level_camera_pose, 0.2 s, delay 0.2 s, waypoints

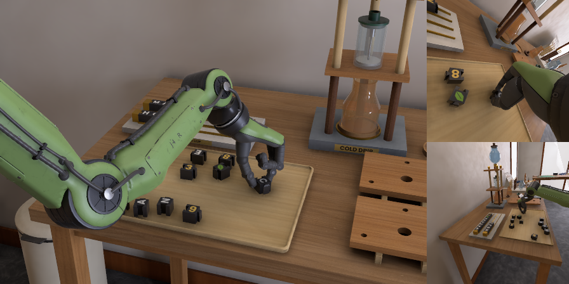R 88 571 879, 7 99 -15, 90 0 44, 8, tips 15 30 124, 15 64 125, 7 43 71, -10 41 63. Base. Camera 596, 0 49 87, 100 0 0
R522643470507599485590500544008t500500500i500500500m500500500r500500500 B500500500

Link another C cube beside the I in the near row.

R519633475507599486590500544000t501515496i502485496m500500495r500501495
